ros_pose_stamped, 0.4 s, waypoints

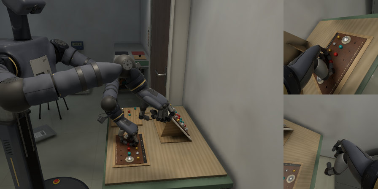R 700 -221 254, 0 0 -100, 100 0 0, 28, tips 16 17 107, 16 77 108, 6 43 74, -10 40 66, -21 39 59. L 555 -56 13, 0 0 -100, -99 15 0, 3, tips 17 -34 105, 19 -58 107, 6 -45 63, -10 -43 56, -22 -42 51. Base. Camera 782 -856 625, -19 90 -39, 98 21 1
right_pose: {position: {x: 0.7001, y: -0.2207, z: 0.2535}, orientation: {x: -0.706, y: -0.708, z: 0.002, w: 0.001}}
right_gripper: {position: 0.0281}
right_thumb: {thumb_x: 0.0159, thumb_y: 0.0169, thumb_z: 0.1068}
right_index: {index_x: 0.0160, index_y: 0.0767, index_z: 0.1078}
right_middle: {middle_x: 0.0064, middle_y: 0.0433, middle_z: 0.0741}
right_ring: {ring_x: -0.0099, ring_y: 0.0399, ring_z: 0.0659}
right_little: {little_x: -0.0211, little_y: 0.0387, little_z: 0.0592}
left_pose: {position: {x: 0.5555, y: -0.0558, z: 0.0135}, orientation: {x: -0.652, y: 0.758, z: -0.002, w: 0.000}}
left_gripper: {position: 0.0031}
left_thumb: {thumb_x: 0.0173, thumb_y: -0.0336, thumb_z: 0.1055}
left_index: {index_x: 0.0191, index_y: -0.0583, index_z: 0.1069}
left_middle: {middle_x: 0.0065, middle_y: -0.0451, middle_z: 0.0625}
left_ring: {ring_x: -0.0102, ring_y: -0.0427, ring_z: 0.0559}
left_little: {little_x: -0.0217, little_y: -0.0416, little_z: 0.0508}
base: {forward: 0.0000, left: 0.0000, turn_left: 0.000}

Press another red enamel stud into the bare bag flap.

right_pose: {position: {x: 0.7009, y: -0.2204, z: 0.2536}, orientation: {x: -0.706, y: -0.708, z: 0.002, w: 0.001}}
right_gripper: {position: 0.0284}
right_thumb: {thumb_x: 0.0159, thumb_y: 0.0166, thumb_z: 0.1060}
right_index: {index_x: 0.0160, index_y: 0.0770, index_z: 0.1078}
right_middle: {middle_x: 0.0064, middle_y: 0.0433, middle_z: 0.0742}
right_ring: {ring_x: -0.0099, ring_y: 0.0399, ring_z: 0.0661}
right_little: {little_x: -0.0207, little_y: 0.0390, little_z: 0.0583}
left_pose: {position: {x: 0.5549, y: -0.0550, z: 0.0226}, orientation: {x: -0.652, y: 0.758, z: 0.001, w: 0.000}}
left_gripper: {position: 0.0099}
left_thumb: {thumb_x: 0.0174, thumb_y: -0.0288, thumb_z: 0.1062}
left_index: {index_x: 0.0194, index_y: -0.0624, index_z: 0.1069}
left_middle: {middle_x: 0.0065, middle_y: -0.0452, middle_z: 0.0624}
left_ring: {ring_x: -0.0106, ring_y: -0.0421, ring_z: 0.0562}
left_little: {little_x: -0.0211, little_y: -0.0408, little_z: 0.0516}
